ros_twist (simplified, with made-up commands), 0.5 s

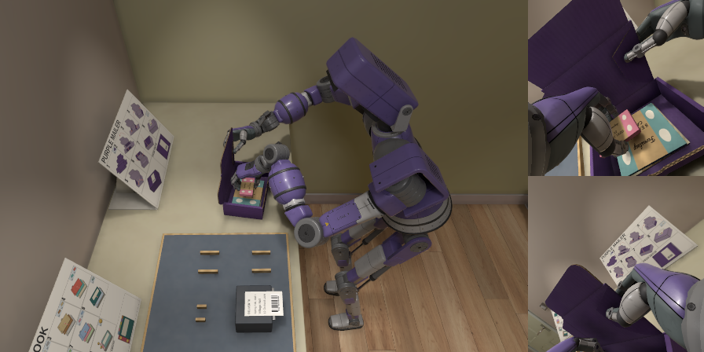R 571 -176 1009, 23 96 -14, 97 -23 5, 3, tips 17 31 124, 22 49 125, 7 49 124, -12 54 120. L 505 -64 936, 1 0 -100, -99 14 -1, 44, tips 15 -17 124, 21 -77 125, 4 -76 125, -12 -75 122. Base. Camera 447 903 2048, 0 -67 -74, -100 -1 1

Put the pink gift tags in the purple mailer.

right_twist: {linear: {x: 0.000, y: 0.000, z: 0.000}, angular: {x: 0.00, y: 0.00, z: 0.00}}
right_gripper: {position: 0.000}
right_thumb: {thumb_x: 0.000, thumb_y: 0.000, thumb_z: 0.000}
right_index: {index_x: 0.000, index_y: 0.000, index_z: 0.000}
right_middle: {middle_x: 0.000, middle_y: 0.000, middle_z: 0.000}
right_ring: {ring_x: 0.000, ring_y: 0.000, ring_z: 0.000}
left_twist: {linear: {x: 0.000, y: -0.003, z: -0.103}, angular: {x: 0.00, y: 0.00, z: 0.00}}
left_gripper: {position: 0.029}
left_thumb: {thumb_x: 0.000, thumb_y: 0.000, thumb_z: 0.000}
left_index: {index_x: 0.000, index_y: 0.000, index_z: 0.000}
left_middle: {middle_x: 0.000, middle_y: 0.000, middle_z: 0.000}
left_ring: {ring_x: 0.000, ring_y: 0.000, ring_z: 0.000}
cmd_vel: {linear: {x: 0.000, y: 0.000}, angular: {z: 0.000}}
